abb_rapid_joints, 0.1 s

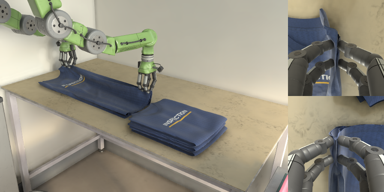R joints 12 17 32 41 144 111 -47, 576 -300 76, -1 0 -100, -100 0 1, 3, tips 18 -9 146, 18 10 146, -18 9 146, -18 -11 147. L joints 11 21 28 40 145 109 -46, 589 296 77, -1 -1 -100, 100 0 -1, 2, tips 18 8 146, 18 -10 146, -18 -8 147, -18 10 147. Torso joints 821. Base. Camera -537 -1099 631, 74 54 -40, 60 -80 2
T_ROB_R: MoveAbsJ [11.7,16.8,32.4,41.3,144.1,110.5,-47.4], vmax, fine, tool0;
T_ROB_R: g_MoveTo 3.3;
T_ROB_R: Set_thumb [18.1,-9.4,146.4];
T_ROB_R: Set_index [18.4,9.9,146.0];
T_ROB_R: Set_middle [-18.4,8.7,146.5];
T_ROB_R: Set_ring [-18.4,-10.8,146.9];
T_ROB_L: MoveAbsJ [11.2,21.4,28.1,40.0,145.1,109.2,-46.1], vmax, fine, tool0;
T_ROB_L: g_MoveTo 1.9;
T_ROB_L: Set_thumb [18.1,8.2,146.3];
T_ROB_L: Set_index [18.4,-9.8,146.2];
T_ROB_L: Set_middle [-18.4,-8.4,146.5];
T_ROB_L: Set_ring [-18.4,9.5,146.8];
Set_torso [820.6];
Set_base [0.0,0.0,0.0];

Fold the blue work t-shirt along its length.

T_ROB_R: MoveAbsJ [11.6,20.5,28.6,39.0,146.0,106.8,-45.4], vmax, fine, tool0;
T_ROB_R: g_MoveTo 0.0;
T_ROB_R: Set_thumb [18.2,15.3,132.1];
T_ROB_R: Set_index [18.4,-23.9,124.9];
T_ROB_R: Set_middle [-18.4,-26.0,124.5];
T_ROB_R: Set_ring [-18.4,25.2,124.4];
T_ROB_L: MoveAbsJ [11.0,25.3,24.3,37.5,147.0,105.4,-44.1], vmax, fine, tool0;
T_ROB_L: g_MoveTo 0.0;
T_ROB_L: Set_thumb [18.2,-16.3,131.7];
T_ROB_L: Set_index [18.4,25.0,124.4];
T_ROB_L: Set_middle [-18.4,26.2,123.9];
T_ROB_L: Set_ring [-18.4,-26.3,123.9];
